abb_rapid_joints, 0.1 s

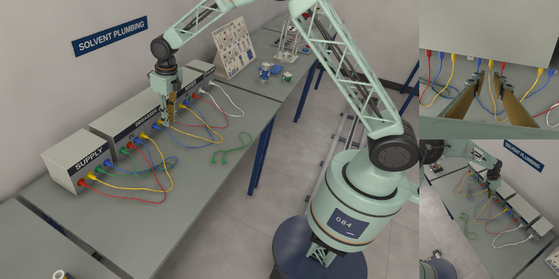R joints 80 42 90 0 48 9, 183 -838 907, 0 -1 -100, -100 -3 0, 30. Torso joints 41. Camera 959 -192 1651, -67 -37 -65, -52 85 5
MoveAbsJ [79.7,41.9,89.5,0.0,48.3,8.8], vmax, fine, tool0;
g_MoveTo 29.6;
Set_torso [40.8];

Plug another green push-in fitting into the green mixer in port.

MoveAbsJ [79.2,39.2,94.5,0.1,46.4,1.1], vmax, fine, tool0;
